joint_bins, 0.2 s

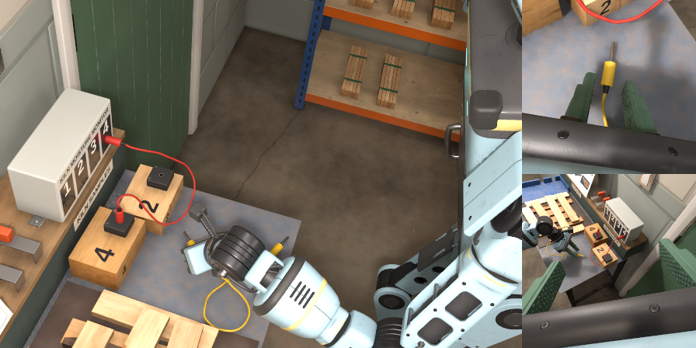R joints 106 48 -31 123 -86 87 8, 393 -160 565, 60 63 -50, 80 -49 34, 110. L joints 33 19 -13 99 44 -78 -31, 524 178 34, 40 -49 -77, -76 -65 1, 32. Torso joints 484. Base. Camera 379 927 1132, 5 -66 -75, -98 -19 11

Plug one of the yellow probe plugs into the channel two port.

128 128 128 128 128 128 128 255 130 124 125 120 124 134 127 75 128 128 128 128
